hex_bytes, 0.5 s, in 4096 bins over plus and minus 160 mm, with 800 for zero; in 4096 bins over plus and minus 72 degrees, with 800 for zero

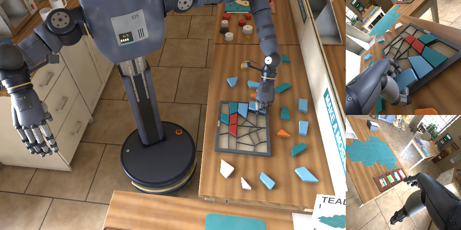R -395 573 440, 0 100 0, 36 0 -93, 96, tips 15 -12 123, 21 106 124, 4 106 125, -13 107 122, -28 104 102. L 302 957 816, -2 100 5, 29 -4 96, 26, tips 17 -19 107, 16 -75 108, 6 -45 62, -10 -43 56, -22 -42 51. Base. Camera 978, -7 76 64, 100 9 0

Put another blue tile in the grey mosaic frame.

8008008008008008000008008008008008008008008008008008008008008008007F17E687E7F17F6809E20800800800800800800800800800800800800800800800800800800
